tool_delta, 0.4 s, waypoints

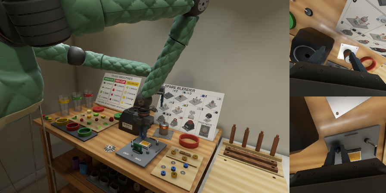R 6 479 854, 0 100 0, 83 0 -56, 19. L 80 358 1049, 0 100 1, 95 0 -33, 78. Base. Camera 524, 1 28 96, 100 -3 0

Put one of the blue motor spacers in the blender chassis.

R500499500500500500515 L500500500 B500500500
